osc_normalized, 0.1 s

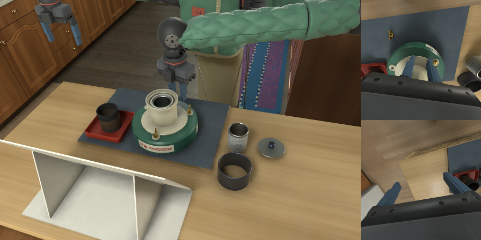R 653 -387 224, 0 0 -100, 0 100 0, 110. L 714 59 113, 0 0 -100, 30 95 0, 30. Camera 1367 336 663, -67 -29 -68, -34 94 -6

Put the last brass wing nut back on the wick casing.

[0.000, -0.001, 0.000, 0.000, 0.000, 0.000, -1.00, -0.073, -0.111, -0.021, 0.004, 0.002, 0.099, 0.45]
